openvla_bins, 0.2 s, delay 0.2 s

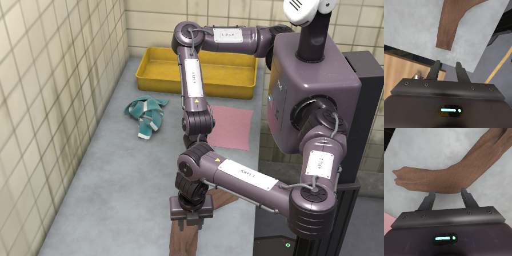R 11 204 1593, 0 77 64, -75 43 -51, 65. L -4 268 1342, -2 65 76, 100 -6 8, 39. Base. Camera 1266, 0 -77 -64

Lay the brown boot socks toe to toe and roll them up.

127 129 129 127 126 128 150 128 128 128 128 128 128 91 128 128 128
